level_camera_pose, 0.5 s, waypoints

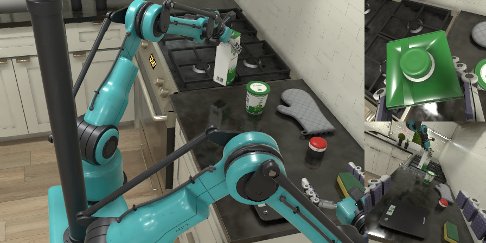R 401 775 783, -27 7 96, 94 -20 28, 116. L 231 855 1577, 43 72 54, 78 0 -62, 67. Camera 1080, 3 62 78, 100 -4 0
R600694446473507596594480528116 L558714644543572554578500438067

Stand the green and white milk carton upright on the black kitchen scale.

L556712603555572541560500420058
